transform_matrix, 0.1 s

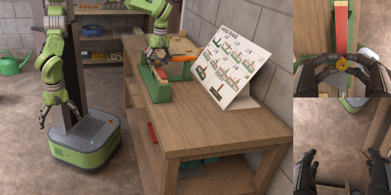R 308 -521 786, 0 0 -100, 67 74 0, 126, tips 18 -74 147, 18 74 147, -18 74 147, -18 -74 147. L 579 -114 927, -1 0 -100, -84 -54 1, 13, tips 19 15 131, 18 -15 130, -18 -15 131, -18 15 131. Base. Camera 916 -1105 1399, -31 79 -54, 92 39 4
right matrix: -0.744 0.668 -0.001 0.308 0.668 0.744 0.003 -0.521 0.003 0.002 -1.000 0.786; gripper: 0.126; thumb: 0.018 -0.074 0.147; index: 0.018 0.074 0.147; middle: -0.018 0.074 0.147; ring: -0.018 -0.074 0.147
left matrix: 0.536 -0.844 -0.007 0.579 -0.844 -0.536 -0.001 -0.114 -0.003 0.006 -1.000 0.927; gripper: 0.013; thumb: 0.019 0.015 0.131; index: 0.018 -0.015 0.130; middle: -0.018 -0.015 0.131; ring: -0.018 0.015 0.131
base: 0.000 0.000 0.000

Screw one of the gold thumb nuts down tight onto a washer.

left matrix: 0.878 -0.479 -0.006 0.580 -0.479 -0.878 -0.003 -0.114 -0.004 0.006 -1.000 0.927; index: 0.018 -0.015 0.131; middle: -0.018 -0.015 0.130
